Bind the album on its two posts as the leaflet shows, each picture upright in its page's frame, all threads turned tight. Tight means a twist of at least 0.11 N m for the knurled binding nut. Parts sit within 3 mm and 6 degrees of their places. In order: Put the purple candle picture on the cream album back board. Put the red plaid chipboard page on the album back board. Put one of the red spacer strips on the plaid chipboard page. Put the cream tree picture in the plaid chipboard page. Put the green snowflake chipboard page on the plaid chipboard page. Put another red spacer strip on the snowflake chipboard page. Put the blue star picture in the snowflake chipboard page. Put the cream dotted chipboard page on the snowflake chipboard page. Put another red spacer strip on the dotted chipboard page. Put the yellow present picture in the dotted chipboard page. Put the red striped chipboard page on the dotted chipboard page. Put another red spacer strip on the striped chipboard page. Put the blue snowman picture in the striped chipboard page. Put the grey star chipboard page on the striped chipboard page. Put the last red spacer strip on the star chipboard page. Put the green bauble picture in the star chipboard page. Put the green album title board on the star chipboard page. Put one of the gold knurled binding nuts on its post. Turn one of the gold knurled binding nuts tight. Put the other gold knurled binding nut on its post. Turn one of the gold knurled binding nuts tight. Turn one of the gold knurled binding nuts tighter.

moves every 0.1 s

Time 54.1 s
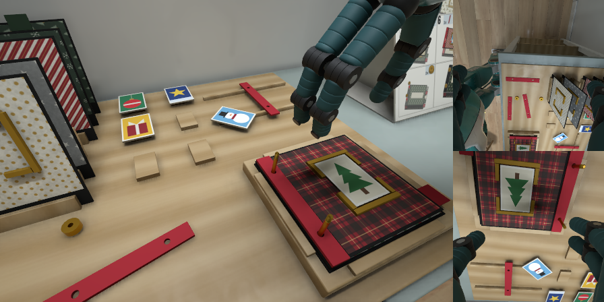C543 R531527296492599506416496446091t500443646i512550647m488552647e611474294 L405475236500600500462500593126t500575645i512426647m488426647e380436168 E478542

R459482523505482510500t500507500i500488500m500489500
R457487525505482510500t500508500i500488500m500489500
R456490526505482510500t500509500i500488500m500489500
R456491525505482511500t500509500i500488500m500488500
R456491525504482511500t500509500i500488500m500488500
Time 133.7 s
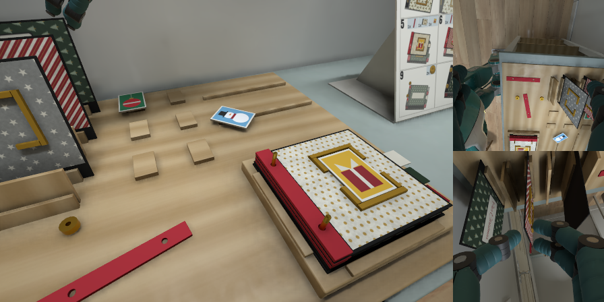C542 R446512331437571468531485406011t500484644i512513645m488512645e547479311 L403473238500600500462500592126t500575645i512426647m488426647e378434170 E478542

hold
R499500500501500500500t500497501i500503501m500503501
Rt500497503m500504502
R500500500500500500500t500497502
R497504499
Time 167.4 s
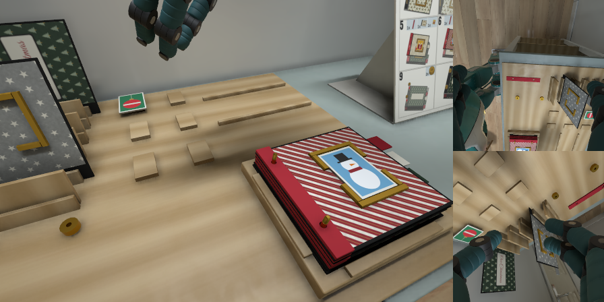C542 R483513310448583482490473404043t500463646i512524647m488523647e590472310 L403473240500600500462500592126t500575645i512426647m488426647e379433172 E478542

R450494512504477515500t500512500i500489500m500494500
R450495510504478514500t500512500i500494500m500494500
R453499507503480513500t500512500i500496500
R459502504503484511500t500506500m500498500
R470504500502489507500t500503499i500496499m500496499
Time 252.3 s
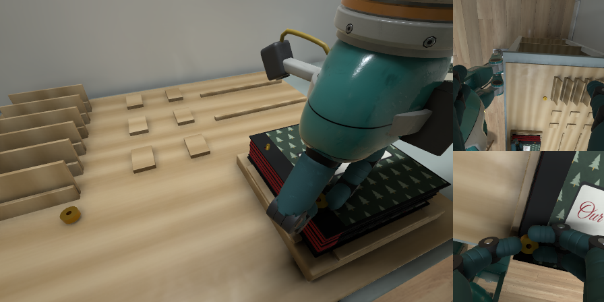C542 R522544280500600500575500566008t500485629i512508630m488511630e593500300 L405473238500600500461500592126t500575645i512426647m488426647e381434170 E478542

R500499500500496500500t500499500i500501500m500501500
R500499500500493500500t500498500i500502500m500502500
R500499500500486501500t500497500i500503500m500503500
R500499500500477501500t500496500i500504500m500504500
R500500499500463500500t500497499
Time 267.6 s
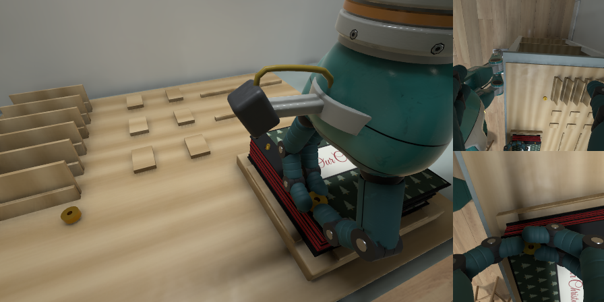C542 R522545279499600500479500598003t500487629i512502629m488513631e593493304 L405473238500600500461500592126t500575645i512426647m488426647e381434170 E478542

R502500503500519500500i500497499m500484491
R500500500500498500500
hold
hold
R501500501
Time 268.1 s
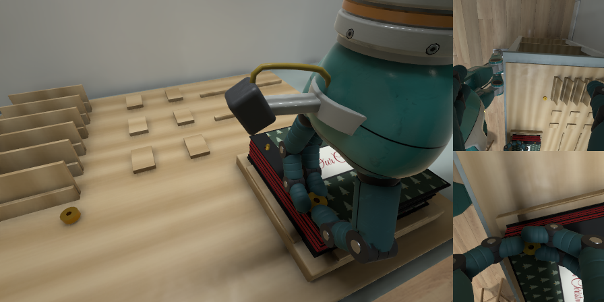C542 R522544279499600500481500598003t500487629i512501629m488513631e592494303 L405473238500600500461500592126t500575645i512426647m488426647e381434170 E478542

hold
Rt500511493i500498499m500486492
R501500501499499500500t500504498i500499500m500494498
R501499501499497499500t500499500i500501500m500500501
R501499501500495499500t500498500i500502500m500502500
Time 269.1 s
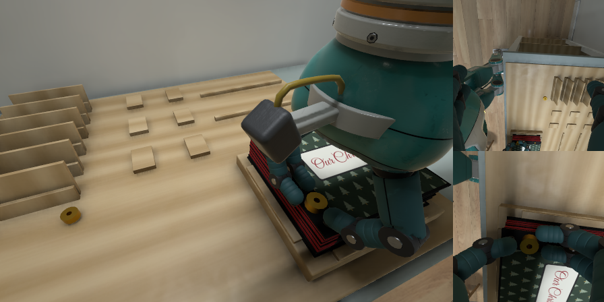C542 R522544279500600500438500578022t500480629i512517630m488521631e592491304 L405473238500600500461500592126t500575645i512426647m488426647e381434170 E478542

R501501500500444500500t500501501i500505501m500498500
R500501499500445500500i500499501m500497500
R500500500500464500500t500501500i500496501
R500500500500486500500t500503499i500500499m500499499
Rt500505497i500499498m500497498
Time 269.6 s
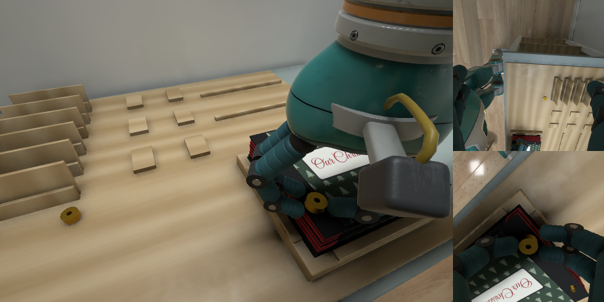C542 R522545279500600500403500525019t500482629i512519630m488518630e592487306 L405473238500600500461500592126t500575645i512426647m488426647e381434170 E478542

R500500500t500499500i500499500m500499500
Ri500497501m500498501
Ri500496501m500496501
R501500500i500495500
R501500500500501500500i500495500m500495500
Ri500495500m500498500
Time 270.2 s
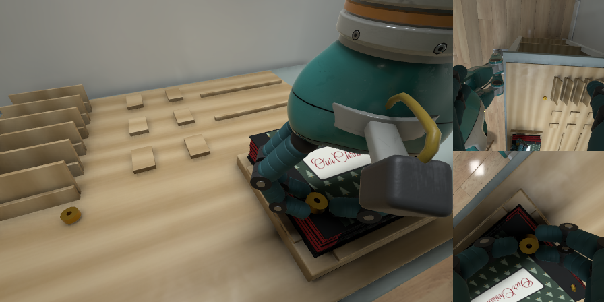C542 R522545279500600500403500526016t500481629i512514630m488513631e592487306 L405473238500600500461500592126t500575645i512426647m488426647e381434170 E478542

R501500500500501500500i500495500m500500499
Ri500495500m500501500
R500500500500502500500t500501500i500500499m500499500
R500500500500503500500t500505498i500498498m500496498
R500500500500504500500t500509496i500494496m500492496
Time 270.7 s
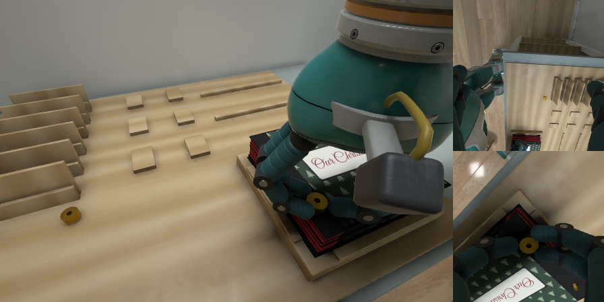C542 R522545279500600500404500529012t500482629i512510630m488513631e592487306 L405473238500600500461500592126t500575645i512426647m488426647e381434170 E478542

R500500500500507500500t500513493i500490494m500489494
R500500500500512500500i500490494
R500499500500516500500t500512494i500490495m500489495
R500499500500517500500i500490495
R500499500500517500500
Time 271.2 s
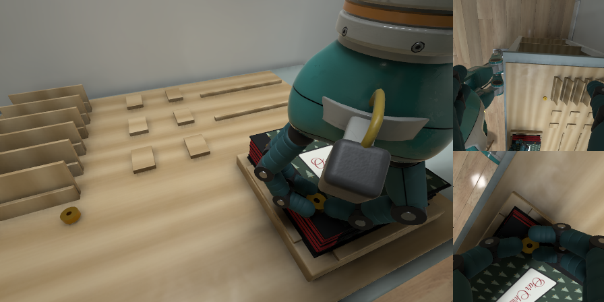C542 R522545279500600500413500550006t500486628i512508630m488511630e592488305 L405473238500600500461500592126t500575645i512426647m488426647e381434170 E478542

R500500500500518500500
R500500500500518500500
R500500500500513500500
R500500500500509500500m500487493
R500499500500507500500
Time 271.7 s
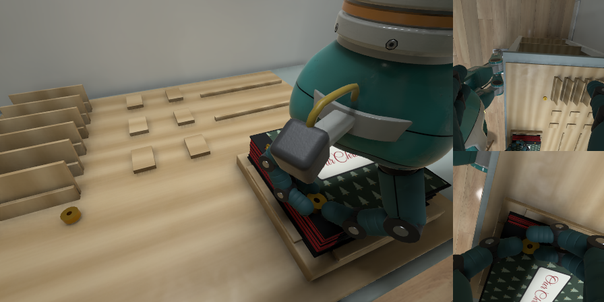C542 R522545279500600500429500571006t500486628i512506630m488512631e592490305 L405473238500600500461500592126t500575645i512426647m488426647e381434170 E478542

R501499500500506500500
R501500500500506500500
R500500500500506500500
hold
hold
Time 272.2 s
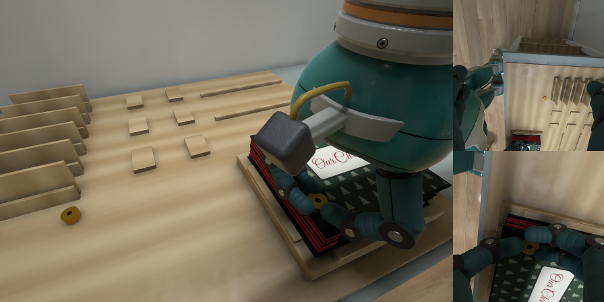C542 R522545279500600500436500577005t500486628i512505629m488512631e592491305 L405473238500600500461500592126t500575645i512426647m488426647e381434170 E478542

R501499500499499501500t500509495i500496497m500489495
R501499500499498501500t500504498i500498499m500495498
R501499500499497500500t500499500i500501500m500500501
R501499501500494500500t500498500i500502500m500501500
R501499501500488500500t500497499i500503499m500502499
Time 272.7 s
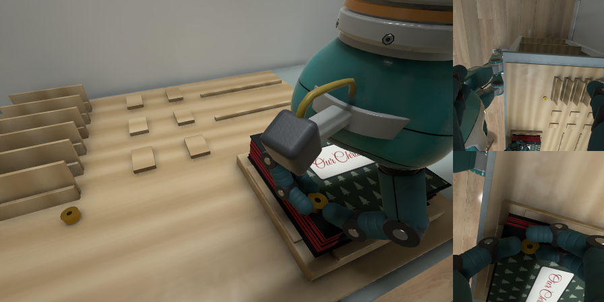C542 R522544279500600500432500574009t500484629i512506631m488514632e593491305 L405473238500600500461500592126t500575645i512426647m488426647e381434170 E478542

R501500501500481500500t500496500i500504499m500503499
R501500501500468500500t500495500i500511499m500504499
R501500501500457500500t500498501i500512500
R500499501500453501500t500501501i500511500m500501500
R500500500500452501500i500503501
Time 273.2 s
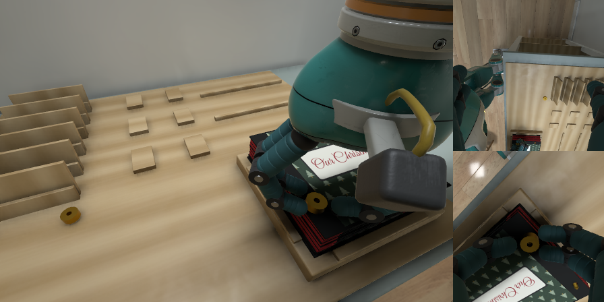C542 R522544279500600500402500520021t500480629i512519630m488518630e593486306 L405473238500600500461500592126t500575645i512426647m488426647e381434170 E478542

R500500499500452500500
R500500500500452500500i500498500e497487504
R500501501500452500500i500498500
R500501501501456500500
R500500500500472500500
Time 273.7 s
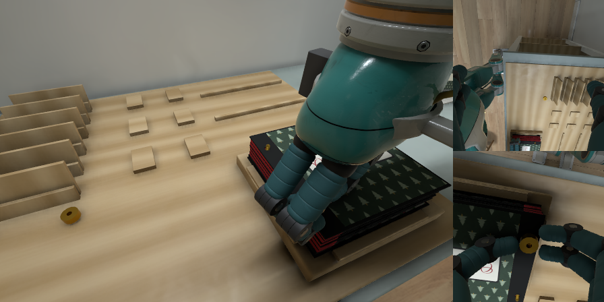C542 R522545279500600500423500437019t500482629i512518631m488518630e592481308 L405473238500600500461500592126t500575645i512426647m488426647e381434170 E478542

hold
hold
hold
Rt500505500i500495500m500495500
hold
Rt500501500i500495500m500495500
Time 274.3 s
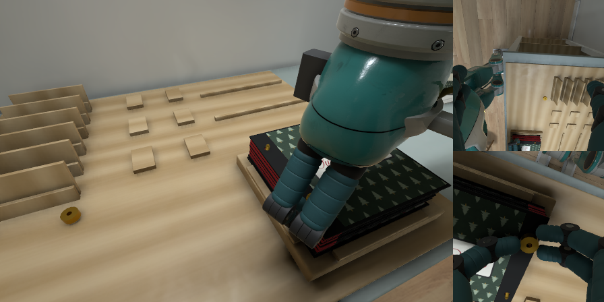C542 R523544279500600499428499430013t500484630i512514631m488514631e592480308 L405473238500600500461500592126t500575645i512426647m488426647e381434170 E478542

Rt500498500i500495500m500498500
R500501500501501500500i500495500m500501500
Ri500495500m500501500
R501500500500502500500t500503498i500499499m500498499
R501500500500503500500t500508496i500496497m500493497
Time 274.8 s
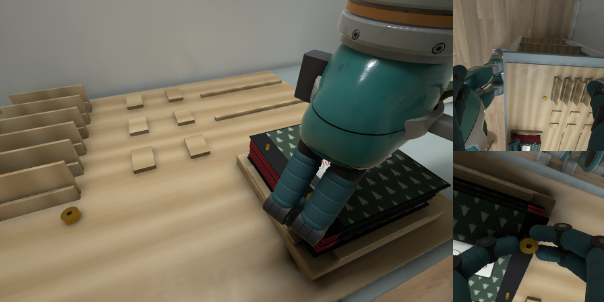C542 R523545279500600500427500432012t500483630i512509631m488514631e592480308 L405473238500600500461500592126t500575645i512426647m488426647e381434170 E478542

R500500500500505500500t500509495i500495496m500492496
R500500500500508500500t500506497i500496497m500493497
R500500500500512500500t500507497i500496498m500492496
R500500500500516500500t500508496i500495498m500491496
R500499500500518500500i500496498
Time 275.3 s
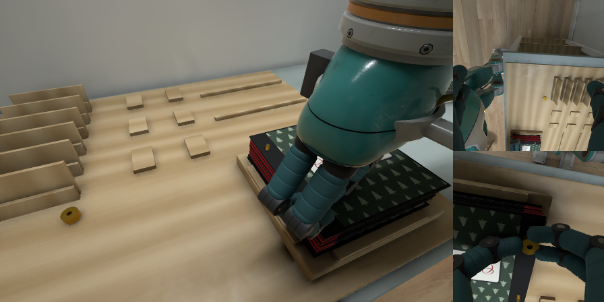C542 R523545279500600500416500446007t500486628i512507629m488513630e592482307 L405473238500600500461500592126t500575645i512426647m488426647e381434170 E478542

R500499500500518500500t500509495i500496498m500489495
R499500500500517500500t500508496
R499500500500517500500t500509495i500496498m500488494
R500500500500518500500t500510494i500496498m500487493
R500500501500517500500t500512493i500495498m500486493
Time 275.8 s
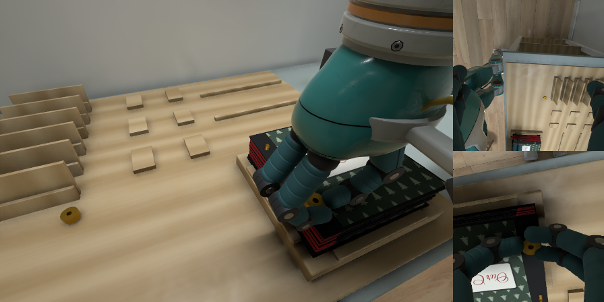C542 R523545279500600500403500477005t500487628i512504628m488513630e592484307 L405473238500600500461500592126t500575645i512426647m488426647e381434170 E478542

R500499501500513500500m500485492
R499499501500509500500t500513493m500484492
R499500501500507500500
R500500501499506500500
R500500502500506500500
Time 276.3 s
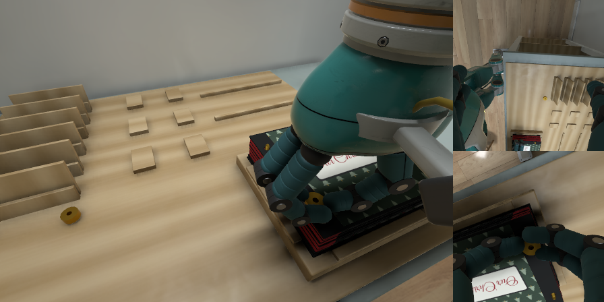C542 R523545279500600500400500494003t500488629i512502628m488514631e592485306 L405473238500600500461500592126t500575645i512426647m488426647e381434170 E478542

R500500502500507500500t500512492i500498499m500483490
R499500502500511500500
R500500502500515500500
R500500502500517500500i500500501m500482490
R500500502500518500500
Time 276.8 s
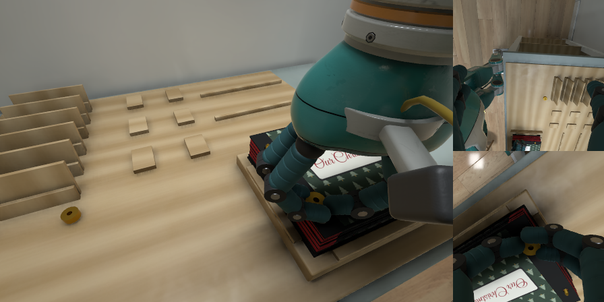C542 R522545279499600500401499516003t500488629i512501628m488514631e593487306 L405473238500600500461500592126t500575645i512426647m488426647e381434170 E478542

R500500502500519499500
R500500502500517499500
R500500502500510500500
R500500502500504500500t500512492i500503502m500482489
hold
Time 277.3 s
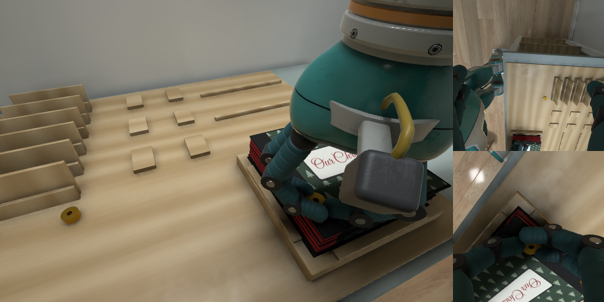C542 R522545279500600500408500538002t500488629i512500627m488513631e593488305 L405473238500600500461500592126t500575645i512426647m488426647e381434170 E478542

hold
R500500502500499500500t500506496i500502501m500490495
R500500503t500499500i500500499m500499500
R500500503500497500500t500498500i500502500m500501500
R501500503500495500500t500498500i500503501m500502500
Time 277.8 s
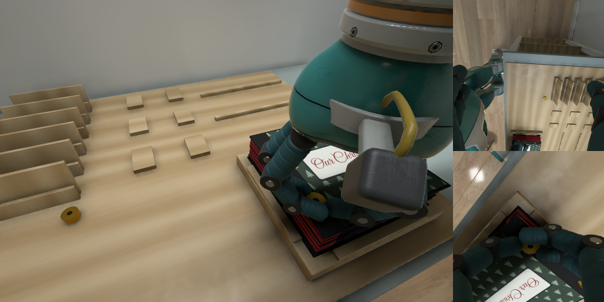C542 R522544279499600500406499535005t500485629i512500626m488515632e593488305 L405473238500600500461500592126t500575645i512426647m488426647e381434170 E478542

R501501503500489500500t500497499i500505501m500503499
R501501502500482499500t500494500i500514502m500506499
R500501503500471499500i500519504m500506499
R500501503500464500500t500498501i500521505m500504500e499488504
R500501502500474500500t500501500i500518505m500499500
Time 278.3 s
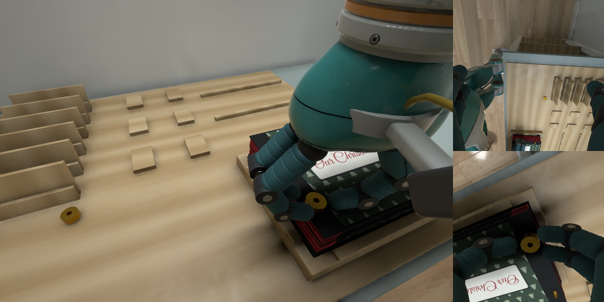C542 R523545280500600500400500491023t500480629i512519630m488521631e592485306 L405473238500600500461500592126t500575645i512426647m488426647e381434170 E478542

R500500500i500506502m500497500
Rt500501500i500497500m500496500
Ri500494500m500498500
Ri500498500
Rt500504500i500495500m500495500
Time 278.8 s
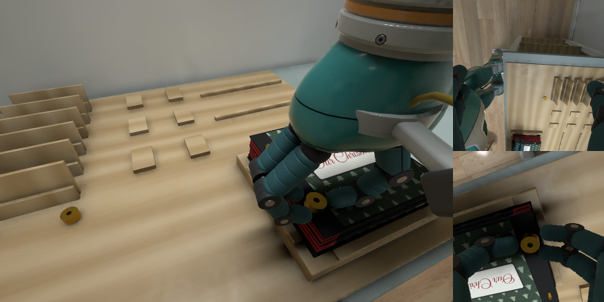C542 R523545279500600500401500487020t500482629i512519631m488517631e592484307 L405473238500600500461500592126t500575645i512426647m488426647e381434170 E478542

Ri500495500
Ri500495500m500495500
Rt500498500i500495500m500495500
R500500500500501500500i500495500m500500499
Ri500495500m500501500
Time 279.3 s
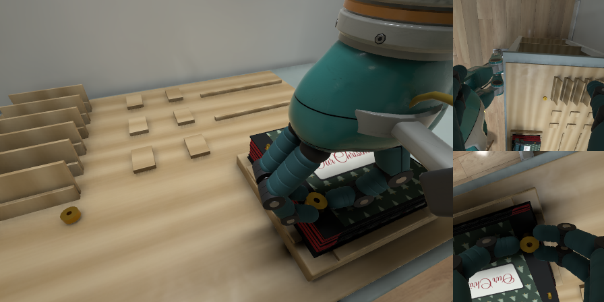C542 R522545279500600500401500488013t500482629i512512631m488513631e592484307 L405473238500600500461500592126t500575645i512426647m488426647e381434170 E478542

R500500501500502500500t500501499i500499499m500499499
Rt500507497i500496497m500494498
R500500500500504500500t500511494i500492495m500490495
R500500500500507500500i500493496m500491496
R500499500500511500500t500509496i500493496
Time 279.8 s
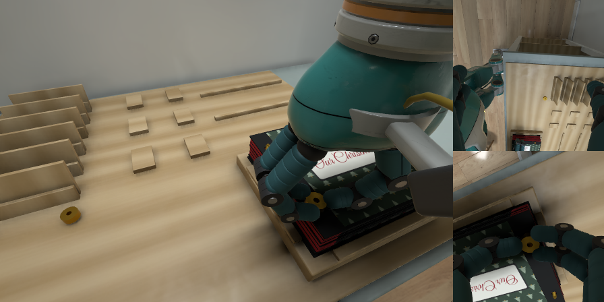C542 R522545279500600499400500497008t500486628i512510630m488511630e592484307 L405473238500600500461500592126t500575645i512426647m488426647e381434170 E478542

R500499500500516500500t500509496i500492496m500491496
R500500500500518500500t500510494i500491495m500490495
R500500500500519500500t500512493i500491495m500489494
R500499501500519500500i500491495m500489494
R500499501500518500500t500513493i500490495m500487494
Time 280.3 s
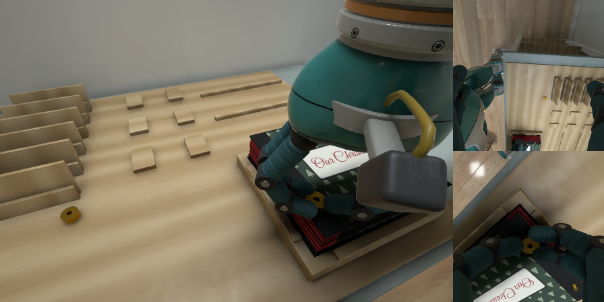C542 R522544279500600500405500530006t500487628i512508630m488511630e592486306 L405473238500600500461500592126t500575645i512426647m488426647e381434170 E478542

R500500501500514500500
hold
hold
R500500502500501500500
R500500502500504500500
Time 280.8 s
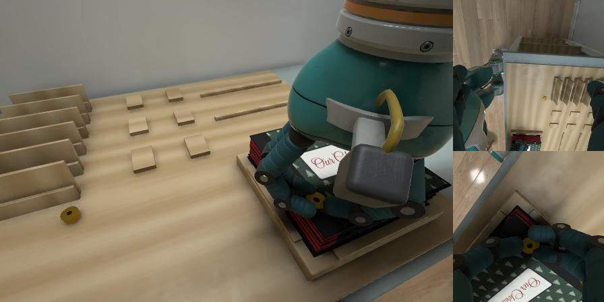C542 R522545279500600500408500540006t500487629i512508630m488510631e592487306 L405473238500600500461500592126t500575645i512426647m488426647e381434170 E478542

R500500502500508500500
R500500502500512500500
R500500502500514500500
R500499502500509500500
hold
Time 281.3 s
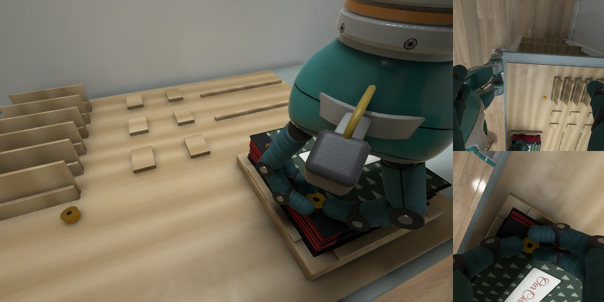C542 R522544279500600500416500555006t500486629i512508630m488511631e593488305 L405473238500600500461500592126t500575645i512426647m488426647e381434170 E478542

R500500502500501500500
hold
R500500500500500500500
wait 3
Rt500511493i500493495m500489493
Rt500505497i500497498m500495497
Rt500499500i500501500m500500501
Rt500498500i500502500m500501500
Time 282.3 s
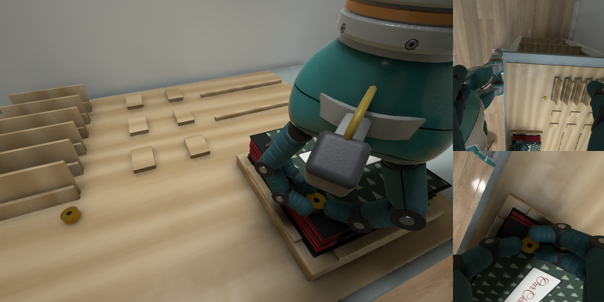C542 R522544279500600500416500555008t500485629i512509631m488512632e593488305 L405473238500600500461500592126t500575645i512426647m488426647e381434170 E478542

Rt500497500i500503500m500503500
Rt500497500i500504500m500504500
Rt500490500i500513499m500511499
Rt500492500i500515499
Rt500496500i500510500m500506499
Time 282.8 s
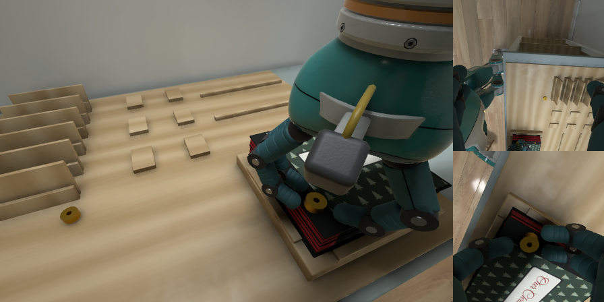C542 R522544279500600500416500555029t500476629i512522630m488522631e593488305 L405473238500600500461500592126t500575645i512426647m488426647e381434170 E478542

R500500500i500503501m500502500
hold
hold
R500498501i500499500
R498491502500498500500
R495483503500495500500
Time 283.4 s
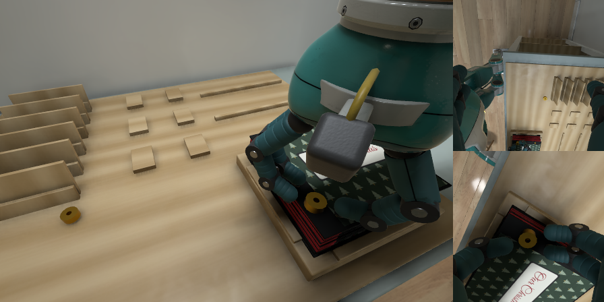C542 R522542280500600500415500553030t500476629i512523631m488523631e592487306 L405473238500600500461500592126t500575645i512426647m488426647e381434170 E478542

R484480503500488500500
R470483504500480500500
R457492505500474500500
R449502504500472500500
R446508503500471500500
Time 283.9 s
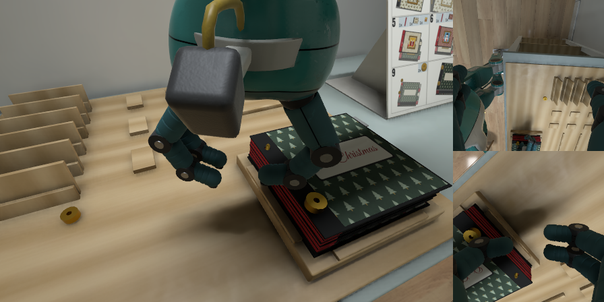C542 R501537282500600499401500513030t500476629i512523631m488523631e573485311 L405473238500600500461500592126t500575645i512426647m488426647e381434170 E478542

R445508503501470500500
R445508503501470501500
R446509503500471501500
R447510503500471501500
R447511503501470501500
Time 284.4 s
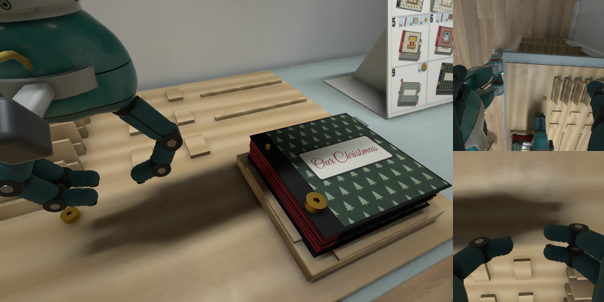C542 R472542283500600499409500459030t500476629i512523631m488523631e545485309 L405473238500600500461500592126t500575645i512426647m488426647e381434170 E478542

R451514503501472501500
R457517503500475501500
R470518502500481501500
R484516502501488501500
R494511501
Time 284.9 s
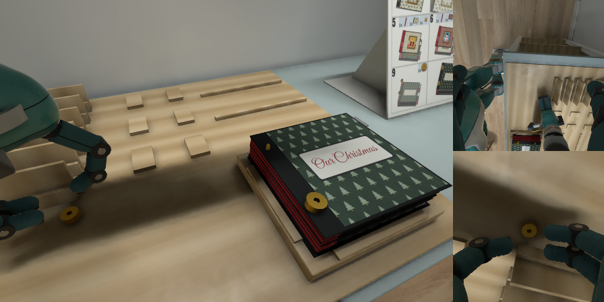C542 R455551284500600500429500429030t500476629i512523631m488523631e527486302 L405473238500600500461500592126t500575645i512426647m488426647e381434170 E478542

R498504500500499501500
hold
hold
R501506500500500500500
R501512501
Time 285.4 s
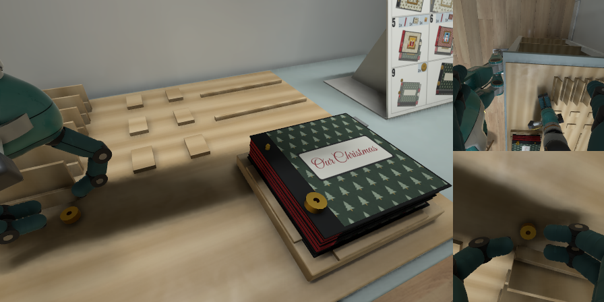C542 R455553284500600500429500429030t500476629i512523631m488523631e527487302 L405473238500600500461500592126t500575645i512426647m488426647e381434170 E478542

R501514500
R501512500
R500510500
R500508500
hold
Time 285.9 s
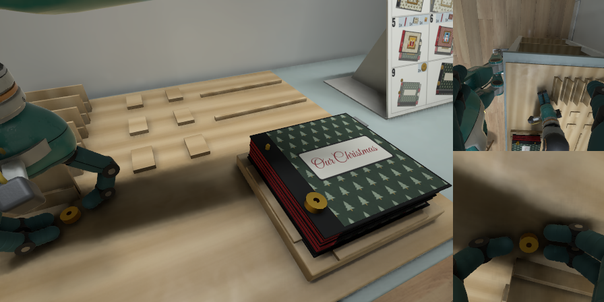C542 R455559284500600500429500429030t500476629i512523631m488523631e527491300 L405473238500600500461500592126t500575645i512426647m488426647e381434170 E478542

hold
R500500501
hold
Rt500504500i500496500m500496500
Rt500505500i500495500m500495500
Ri500495500m500495500
Rt500503500i500495500m500495500
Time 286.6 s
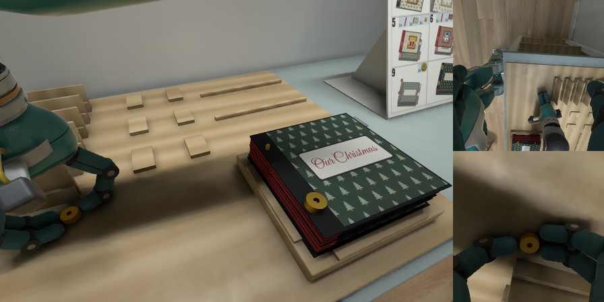C542 R455559284500600500429500429021t500480629i512518631m488518631e528491300 L405473238500600500461500592126t500575645i512426647m488426647e381434170 E478542

Rt500502500i500495500m500495500
Rt500503500i500495500m500495500
Rt500503500i500495500m500495500
Rt500504500i500495500m500495500
Rt500499500i500495500m500499500
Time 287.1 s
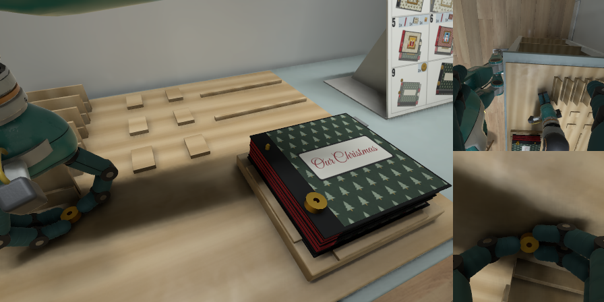C542 R455559284500600500429500429011t500484630i512512631m488512631e528491300 L405473238500600500461500592126t500575645i512426647m488426647e381434170 E478542

Rt500500499i500499499m500499499
Rt500503498i500498498m500498498
Rt500505497i500498498m500497498
R500499500500499500500t500504498i500499499
R500491500500497500500t500504499i500497499m500497499
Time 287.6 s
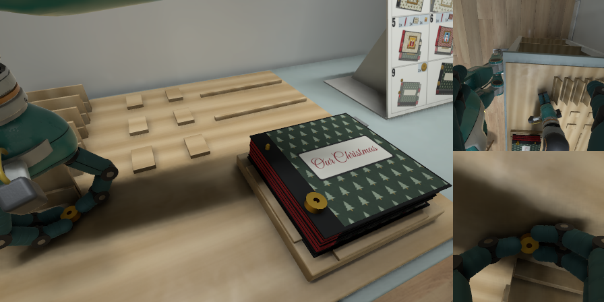C542 R455559284500600500430500429009t500485628i512511630m488511630e528491300 L405473238500600500461500592126t500575645i512426647m488426647e381434170 E478542

R501482500500494500500
R505475501500489500500m500496499
R510472502500483500500
R520473506500473500500
R529475508500465500500t500504498i500496498
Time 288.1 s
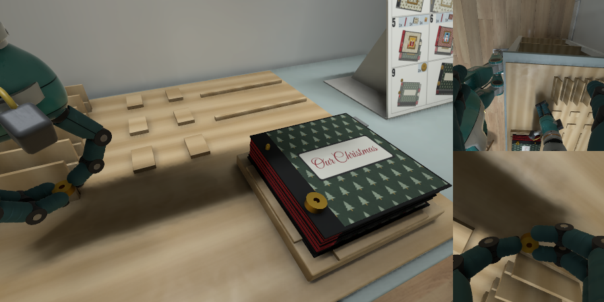C542 R460546285499600500453500412009t500485629i512510630m488511631e532483305 L405473238500600500461500592126t500575645i512426647m488426647e381434170 E478542

R539481511500459499500m500496498e535481517
R544487512500455499500t500505498e541482516
R546489512500453499500t500505497i500496498m500495498
R546490512500452499500t500506497i500495498
R546489513500452500500
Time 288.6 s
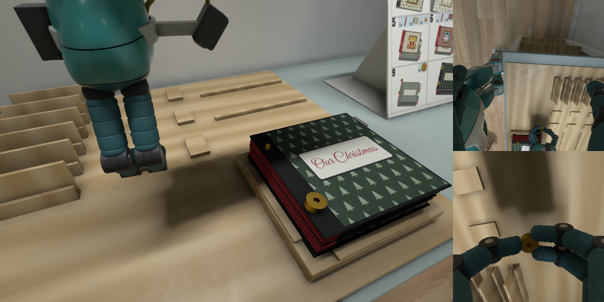C542 R483538292500600500534500406008t500485629i512510630m488510631e555474313 L405473238500600500461500592126t500575645i512426647m488426647e381434170 E478542

R546490513500453500500
R546491512500453499500
R544493512500453499500
R540497511500456499500
R535501509500461499500
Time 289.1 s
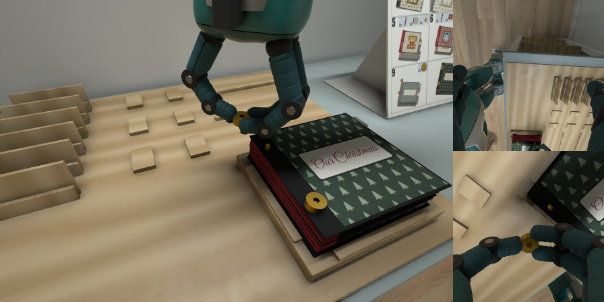C542 R507534299500600500594500465008t500485629i512510631m488510631e580467313 L405473238500600500461500592126t500575645i512426647m488426647e381434170 E478542

R524506506500471499500
R514509504500481500500
R506506502500490500500
hold
hold
